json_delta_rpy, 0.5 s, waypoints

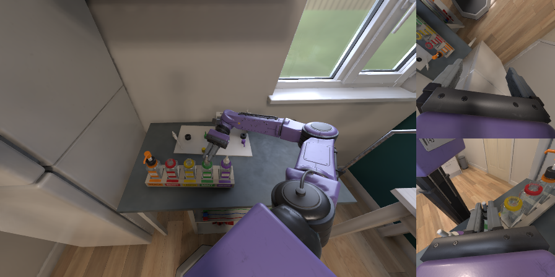R 390 -261 174, -34 87 -35, 93 37 0, 14. L 380 250 533, 0 0 -100, 0 100 0, 94. Base. Head -38 46. Camera 114 -49 653, 55 -43 -72, -61 -79 0

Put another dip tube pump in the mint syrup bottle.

{"right": {"position": {"x": -0.1, "y": 0.1, "z": -0.1}, "rotation": {"roll": -0.1, "pitch": 0.0, "yaw": 0.0}, "grip": 0.30}, "left": {"position": {"x": -0.3, "y": 0.2, "z": 0.6}}}
